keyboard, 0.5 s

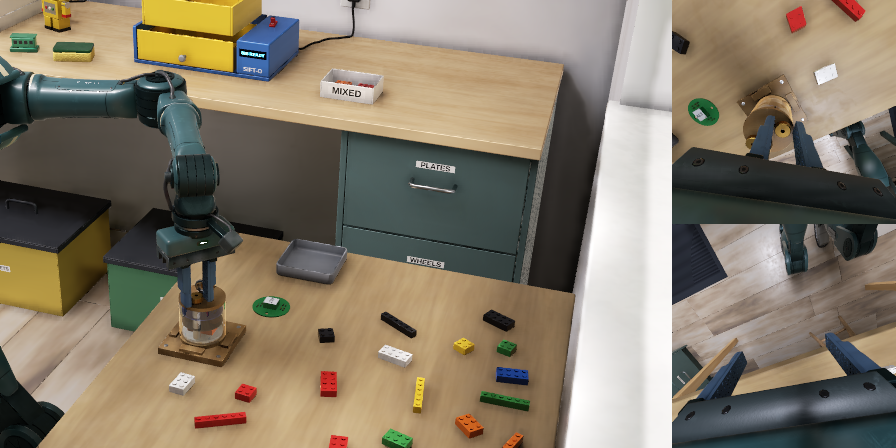R -515 781 1093, 0 100 0, 43 0 90, 110. L -177 839 1344, 0 100 1, -85 1 -53, 27. Base. Camera 946, 2 46 89, 100 -5 0

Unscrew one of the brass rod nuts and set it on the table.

L> a4 w1 e62 x2
